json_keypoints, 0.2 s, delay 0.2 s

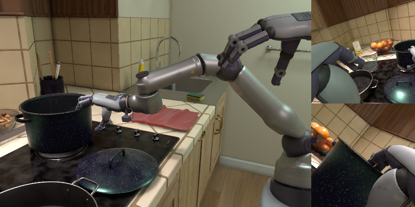R 753 -46 118, 65 -3 -76, 76 5 65, 79, tips 16 4 137, 27 100 138, 5 99 138, -16 99 134. L 238 162 373, 45 -24 -86, -87 -35 -35, 106, tips 17 12 136, 28 -115 137, 6 -116 138, -18 -116 134. Camera 277 712 464, 27 -91 -31, -96 -29 1
{"right": {"points": [675.1, -42.2, 209.4, 715.8, -48.5, 86.4, 790.8, -43.3, 150.6], "thumb": [16.4, 4.0, 137.0], "index": [26.9, 99.6, 137.5], "middle": [5.5, 99.0, 137.8], "ring": [-16.1, 99.3, 133.9]}, "left": {"points": [183.8, 190.6, 476.6, 183.1, 140.3, 350.9, 292.0, 184.3, 395.3], "thumb": [16.5, 12.1, 135.8], "index": [28.4, -114.9, 137.3], "middle": [5.5, -115.6, 137.8], "ring": [-17.6, -116.0, 133.8]}}

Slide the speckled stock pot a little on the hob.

{"right": {"points": [648.0, -40.4, 209.2, 688.7, -47.0, 86.2, 763.4, -41.8, 150.0], "thumb": [16.5, 3.7, 136.9], "index": [26.8, 98.2, 137.6], "middle": [5.5, 99.2, 137.8], "ring": [-16.5, 99.1, 133.9]}, "left": {"points": [183.6, 190.5, 476.7, 182.9, 140.2, 350.9, 291.8, 184.2, 395.4]}}
